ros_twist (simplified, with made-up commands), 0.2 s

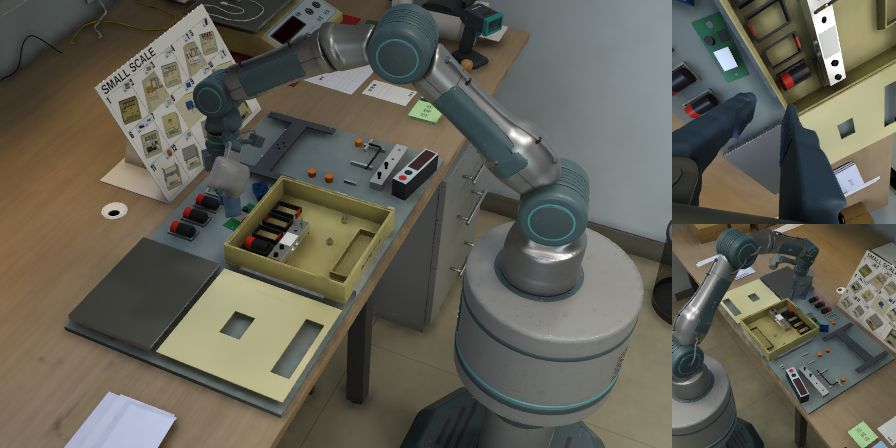R 625 170 124, -14 16 -98, -71 67 21, 36. Base. Camera -149 1273 1259, 33 -67 -66, -89 -45 1

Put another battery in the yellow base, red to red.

twist: {linear: {x: 0.073, y: -0.003, z: -0.020}, angular: {x: 0.01, y: -0.01, z: 1.42}}
gripper: {position: 0.036}
cmd_vel: {linear: {x: 0.000, y: 0.000}, angular: {z: 0.00}}
